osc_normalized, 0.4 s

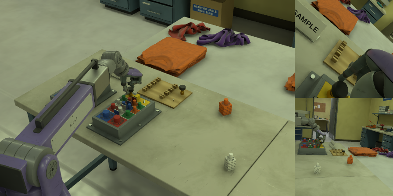R 605 426 100, 0 0 -100, 93 37 0, 14, tips 9 24 122, 21 72 124, 6 35 80, -8 30 75, -17 31 65. Base. Camera -58 -935 1115, 39 72 -58, 87 -50 -3

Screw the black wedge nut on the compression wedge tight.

[0.000, 0.000, 0.000, 0.000, 0.000, 0.000, 1.00, 0.011, 0.083, -0.002, 0.001, -0.081, -0.013, 0.000, 0.000, 0.000, 0.000, 0.000, 0.000, 0.000, 0.000, 0.000, 0.000, 0.000, 0.000]
